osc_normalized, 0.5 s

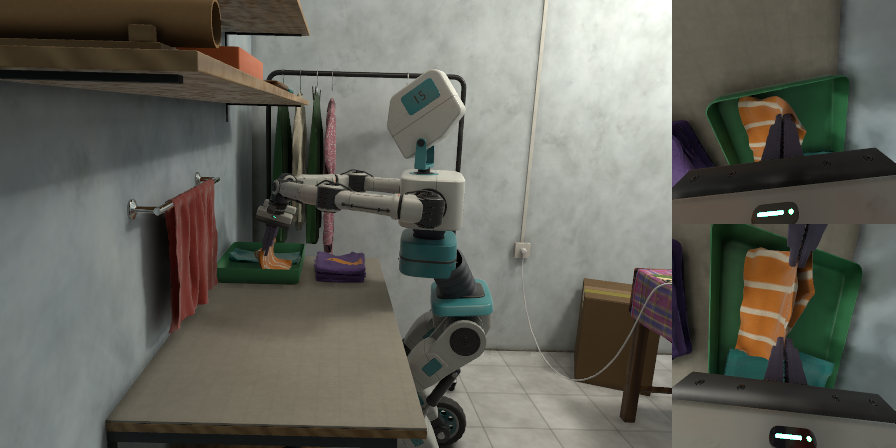R 667 -152 833, 23 16 -96, 95 16 26, 3. L 644 -10 833, 27 -5 -96, 95 16 26, 2. Base. Camera 64 1847 1349, 16 -97 -20, -99 -17 3

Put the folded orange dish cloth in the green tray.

[0.127, 0.024, -0.166, -0.010, -0.072, -0.013, 0.96, 0.129, 0.018, -0.160, 0.007, -0.064, -0.015, 0.97, 0.000, 0.000, 0.000]
